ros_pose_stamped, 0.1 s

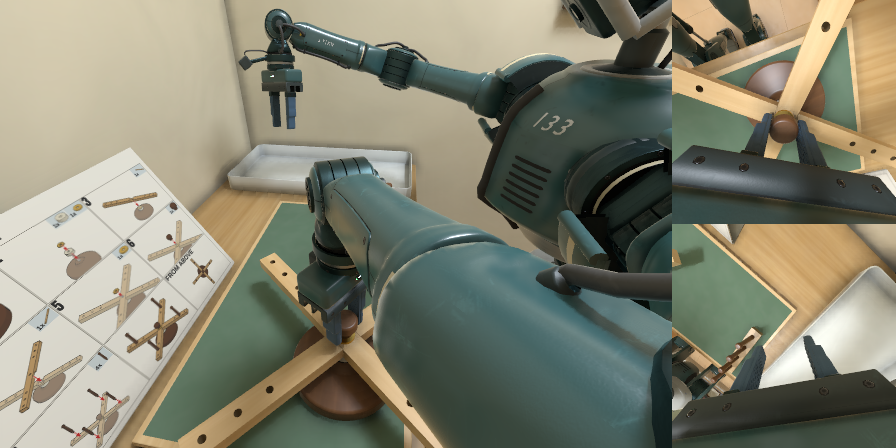R 581 -288 230, 0 21 -98, 78 -61 -13, 54. L 354 206 113, -1 0 -100, 54 84 0, 34. Base. Camera 314 478 474, 15 -81 -57, -99 -16 -2
right_pose: {position: {x: 0.5809, y: -0.2879, z: 0.2299}, orientation: {x: -0.895, y: -0.434, z: -0.043, w: 0.094}}
right_gripper: {position: 0.0537}
left_pose: {position: {x: 0.3543, y: 0.2057, z: 0.1132}, orientation: {x: -0.281, y: -0.960, z: 0.000, w: 0.003}}
left_gripper: {position: 0.0340}
base: {forward: 0.0000, left: 0.0000, turn_left: 0.000}

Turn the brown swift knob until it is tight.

right_pose: {position: {x: 0.5813, y: -0.2878, z: 0.2300}, orientation: {x: -0.895, y: -0.434, z: -0.043, w: 0.094}}
left_pose: {position: {x: 0.3548, y: 0.2048, z: 0.1132}, orientation: {x: -0.505, y: -0.863, z: 0.003, w: -0.001}}
left_gripper: {position: 0.0242}
